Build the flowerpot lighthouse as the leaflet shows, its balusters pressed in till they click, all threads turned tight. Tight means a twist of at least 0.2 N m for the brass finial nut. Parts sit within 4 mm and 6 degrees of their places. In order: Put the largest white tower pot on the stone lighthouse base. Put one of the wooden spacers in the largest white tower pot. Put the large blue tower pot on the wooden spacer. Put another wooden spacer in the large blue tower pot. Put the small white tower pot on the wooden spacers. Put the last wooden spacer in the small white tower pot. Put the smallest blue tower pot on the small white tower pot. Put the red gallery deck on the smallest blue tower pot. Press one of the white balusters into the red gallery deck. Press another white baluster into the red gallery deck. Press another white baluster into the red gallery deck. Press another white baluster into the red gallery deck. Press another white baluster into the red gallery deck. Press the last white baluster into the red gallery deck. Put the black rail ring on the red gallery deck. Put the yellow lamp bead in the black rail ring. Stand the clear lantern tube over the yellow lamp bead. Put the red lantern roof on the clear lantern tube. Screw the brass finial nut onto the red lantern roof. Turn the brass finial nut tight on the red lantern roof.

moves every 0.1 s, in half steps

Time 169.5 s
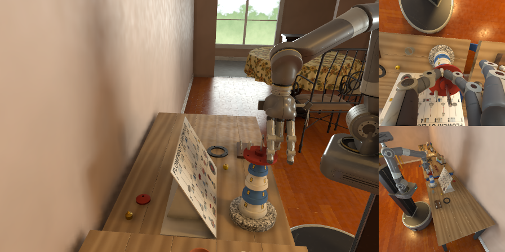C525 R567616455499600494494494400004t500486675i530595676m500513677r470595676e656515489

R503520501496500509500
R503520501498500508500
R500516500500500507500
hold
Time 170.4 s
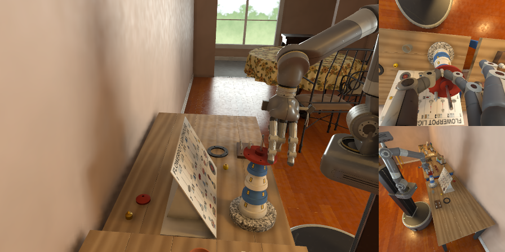C525 R568617455492599492495492400003t500486674i530595676m500513676r470595676e662515487

R496500500502500492500t500513494m500479490
R493488500504500484500t500499500m500499500
R493488500t500499500m500501500
R499492498t500498500m500502500
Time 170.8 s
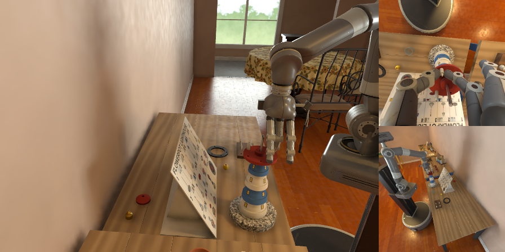C525 R567615455499600494494494400008t500484675i530595676m500515677r470595676e657515489

R502482499t500497500m500503500
R499468503t500494500i500508496m500505500r500508496
R496454516501504497500t500493500i500517491m500506500r500517491
R493444532499510498500t500494501i500517490r500517490
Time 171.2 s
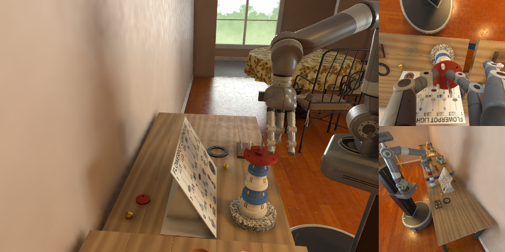C525 R567607457500600494492494400019t500479675i530607671m500520677r470606671e658515489

R490446557500520500500i500515490m500503501r500516489
R488454582500528500500i500510493r500513490
R488470598500532500500i500511491r500511491
R489484604500536500500t500499500i500508493r500508494
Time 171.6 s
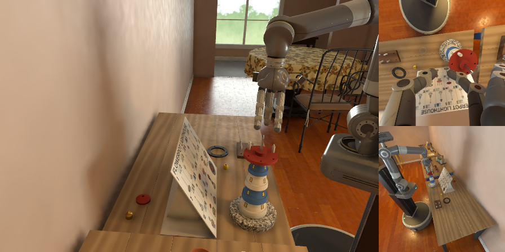C525 R564598475498600494471493405023t500476676i530619662m500523678r470621660e663515488

R490494606500538500500
R492500607500538500500
R494506608500536500500i500505496
R497510609500532500500
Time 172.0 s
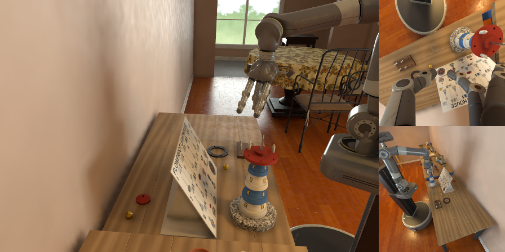C525 R562598499496600493445492417024t500476676i530622659m500523678r470625657e662515489

R499516608502530499500i500504496
R500522607502528499500
R504528605501524502500i500501499
R506534601501520502500
